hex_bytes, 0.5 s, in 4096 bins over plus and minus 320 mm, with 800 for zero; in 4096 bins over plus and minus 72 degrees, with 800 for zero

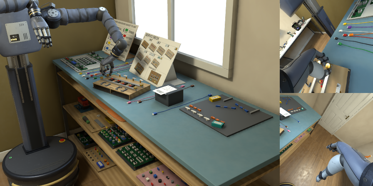R -505 376 1588, 0 100 0, 52 0 -85, 96, tips 15 -12 123, 21 106 124, 4 106 125, -13 107 122, -28 104 102. L -243 681 1912, 0 100 -1, 100 0 3, 13, tips 16 -32 124, 24 -61 125, 6 -59 125, -9 -40 59, -21 -40 53. Base. Camera 1544, -2 40 92, 100 5 0

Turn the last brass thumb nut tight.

8008008008008008000008008008008008008008008008008008008008008008007FF8018018047FAE1FFFF8008008008008008008008008007FD7FB7FA7FF7FD7FA800800800
